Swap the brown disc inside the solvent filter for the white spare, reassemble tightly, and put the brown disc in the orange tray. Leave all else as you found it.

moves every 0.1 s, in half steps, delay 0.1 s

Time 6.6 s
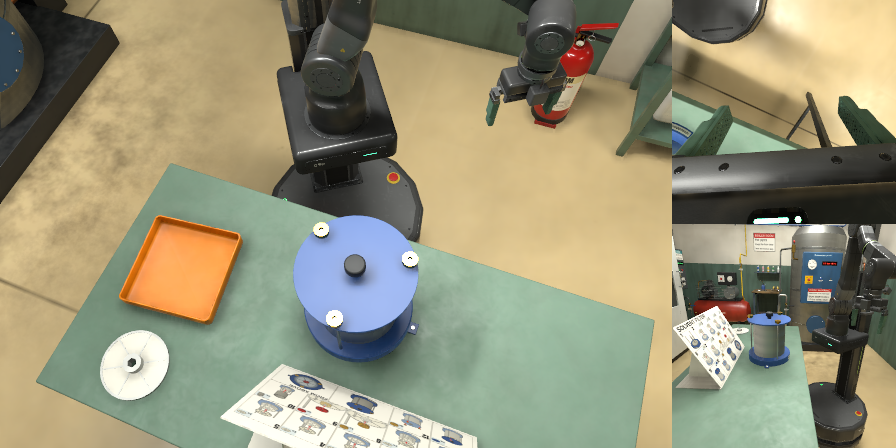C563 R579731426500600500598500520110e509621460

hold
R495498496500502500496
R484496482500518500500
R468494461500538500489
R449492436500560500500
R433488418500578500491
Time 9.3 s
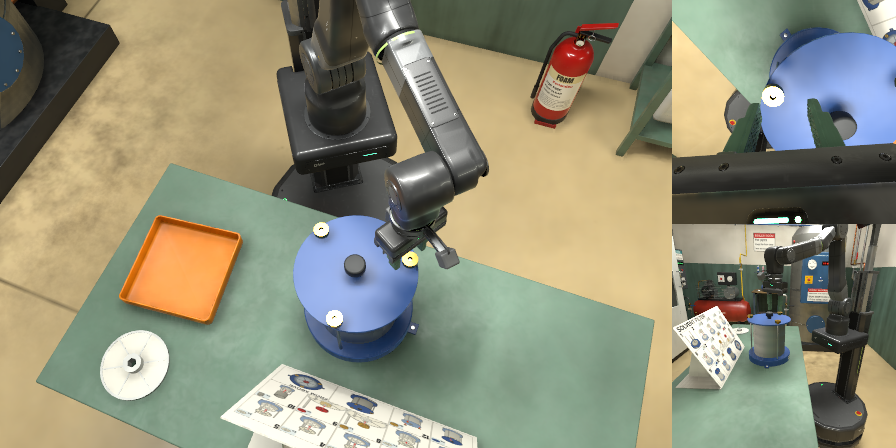C563 R517721346500600500419500441047e499626429

hold
R500498503
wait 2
R508514514500496500500
R517532525500494500500
R513550520
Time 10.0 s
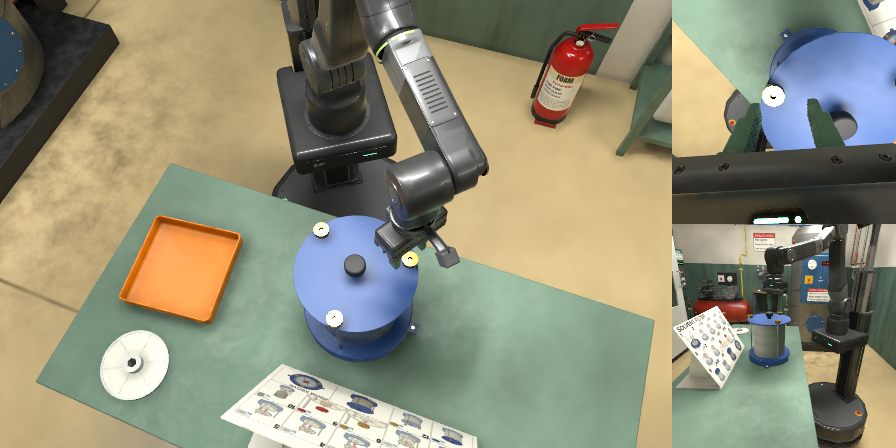C563 R518723347500600500421500439047e500626430

R503562508
R498554501
R498536501
R500516503
hold
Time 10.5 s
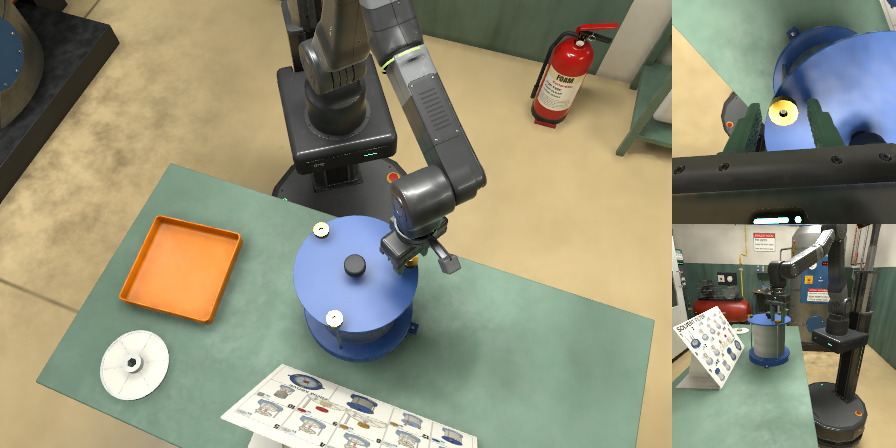C563 R519736349500600500421500439047e502628426

hold
R498498501500500500467
hold
hold
hold
hold
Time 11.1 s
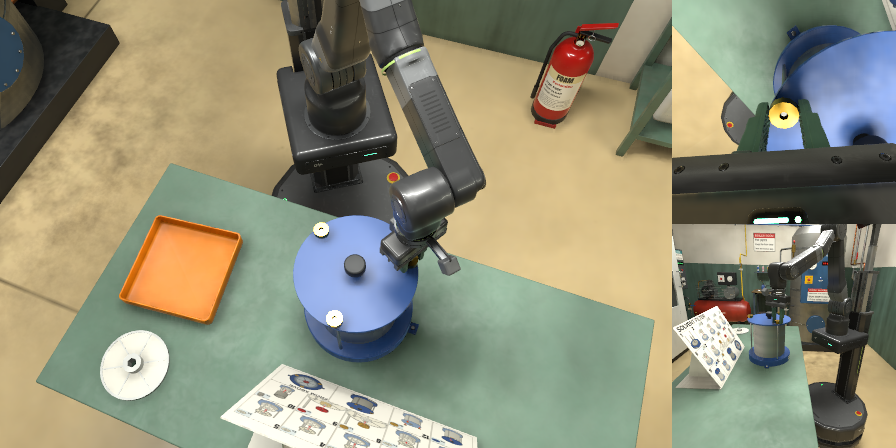C563 R519736349500600500421500438028e502628425

hold
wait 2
R498498501500450500500
R498498501500400500500
R498498501500384500500
R498498501500382500500
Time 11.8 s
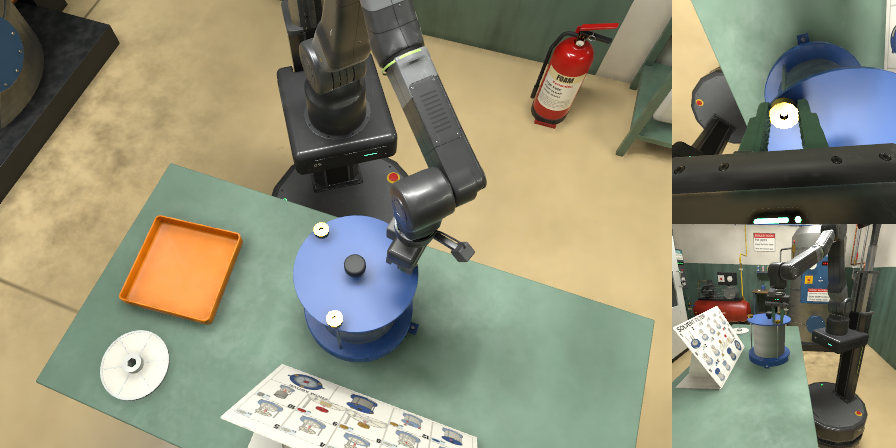C563 R519736349500600500468500405027e502628425

R498498501500380500500
R498498501500380500500
R498498501500382500500
R498498501500382500500
R498498501500380500500
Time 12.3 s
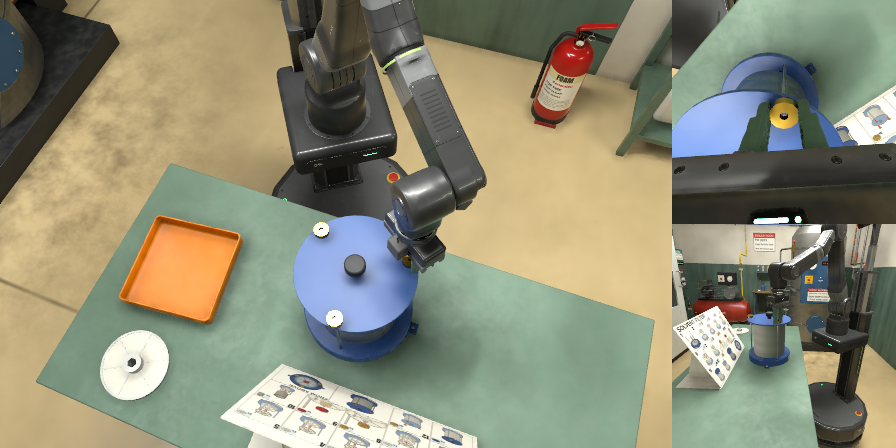C563 R519736349500600500571500430027e502628426

R500498500502380499500
R500498500502382499500
R500498500500382500500
R500498500500382500500
R500498500500382500500
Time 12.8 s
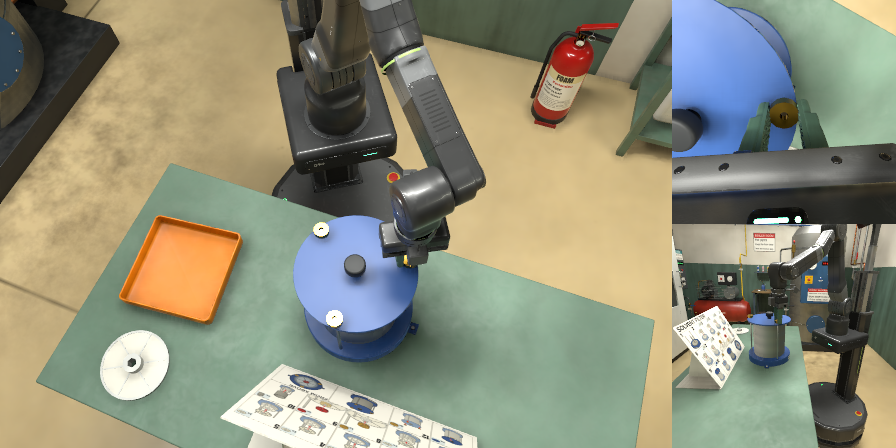C563 R519736349500600500594500533027e502628426

R500498500500380500500
R500498500500380500500
R500498500500382500500
R500498500500382500500
R500498500502380499500
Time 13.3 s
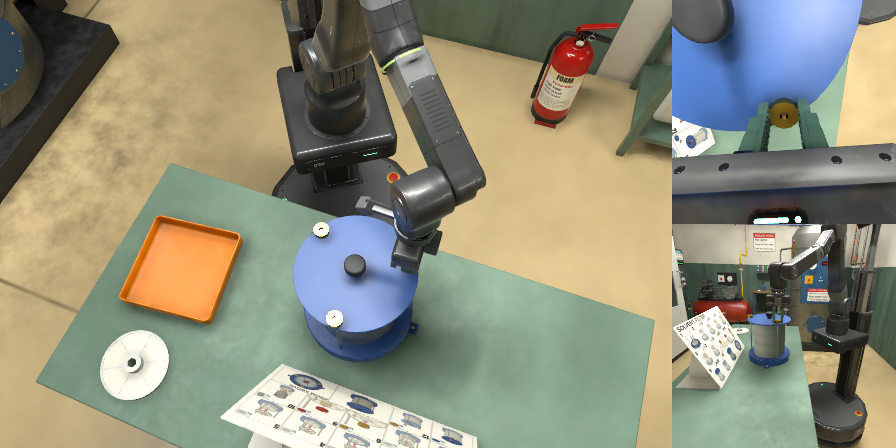C563 R519735349500600500512500599027e502628426

R501498502502380499500
R501498502502382499500
R501498502502382499500
R501498502502382499500
R501498502500380500500
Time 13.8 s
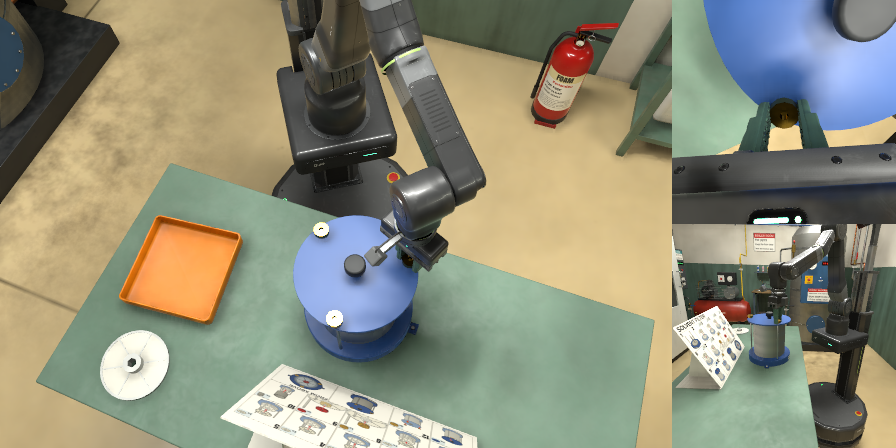C563 R519735349500600500416500554027e502628426

R501498502500380500500
R500498503500390500515
R500498503500432500514
R500498503500476500500
R500498503500496500500
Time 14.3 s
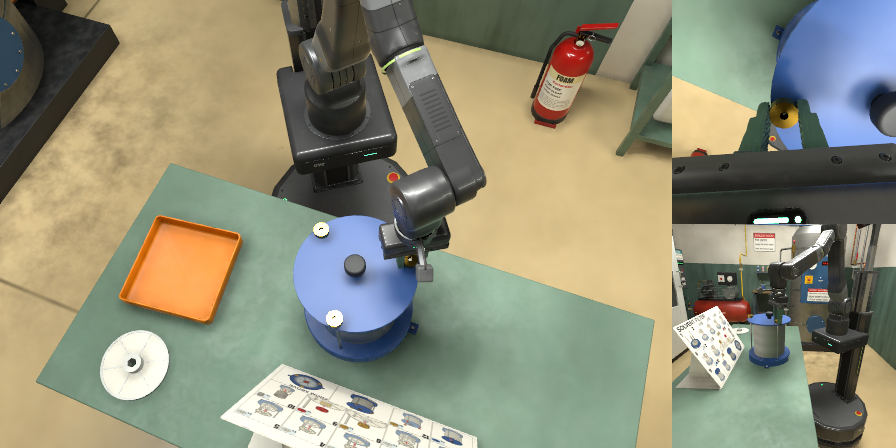C563 R519735349500600500402500481035e502628426

hold
hold
R498500501500508500500
R498500501500550500500
R498498501500594500500
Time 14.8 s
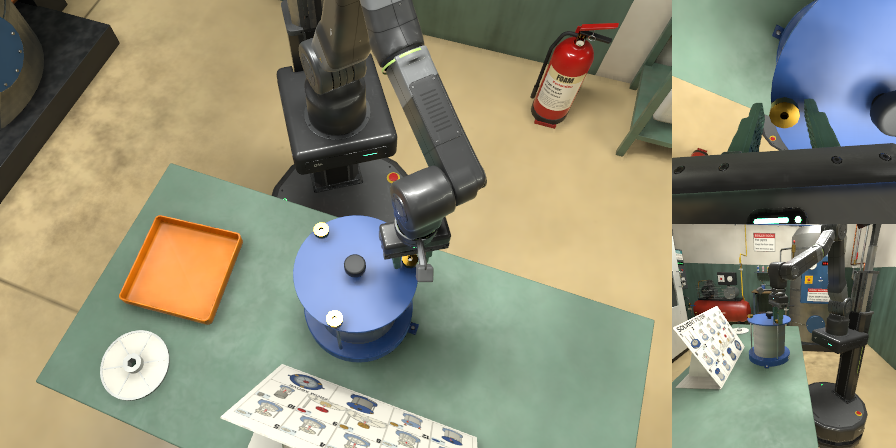C563 R519735349500600500400500497041e502628426

R498498501500614500500
R500498503500618500500
R500500503500618500500
R500498503500618500500
R498498501500618500500
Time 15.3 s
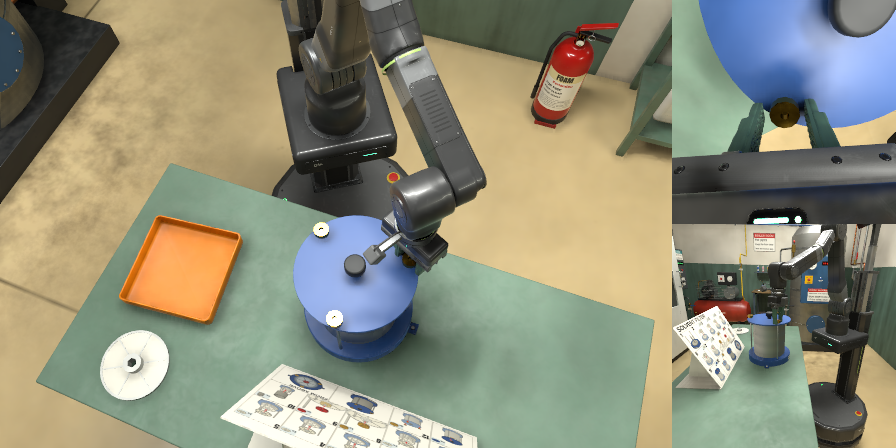C563 R519735349500600500451500587041e502628426

R498498501500618500500
R500500503500618500500
R500500503500618500500
R500498503500618500500
R498498501500618500500
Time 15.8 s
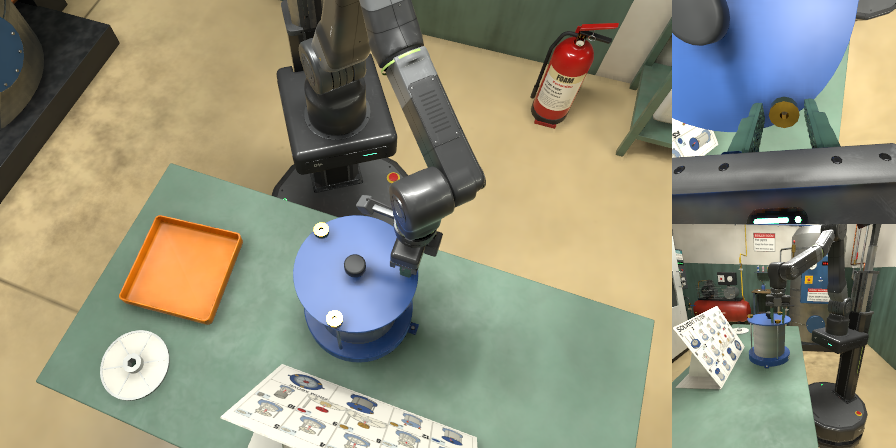C563 R519735349500600500557500582041e502628426

R498498501500618500500
R498498501500618500500
R500498503500618500500
R500498503500618500500
R500500503500618500500
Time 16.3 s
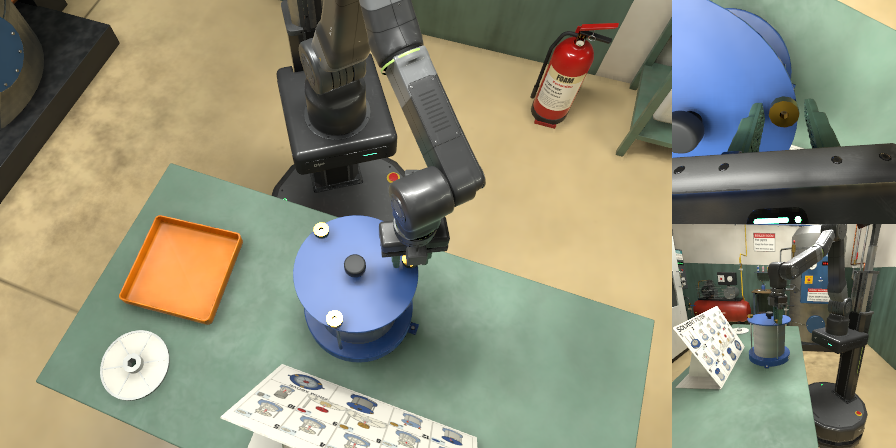C563 R519735349500600500599500486041e502628426

R498500501500618500500
R498498501500618500500
R498498501500618500475
R500498503500618500500
R500498503500610500500
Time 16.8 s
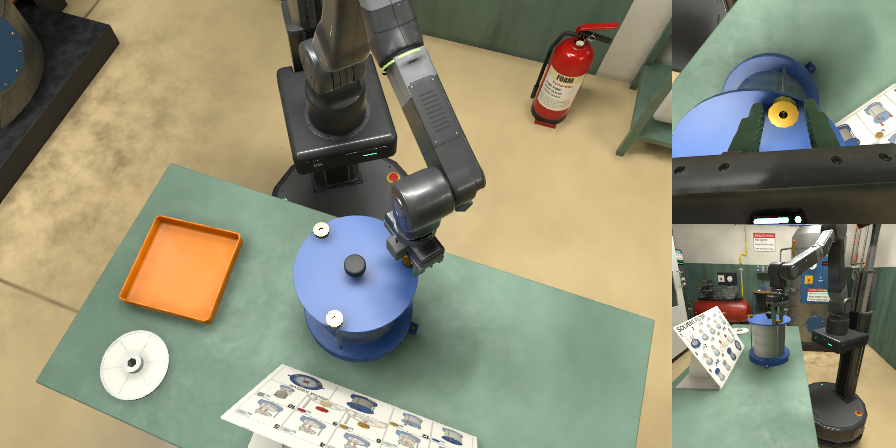C563 R519735349500600500531500405029e502628426

R500498503500570500500
hold
R500498500500504500500
hold
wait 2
R500498500500450500500
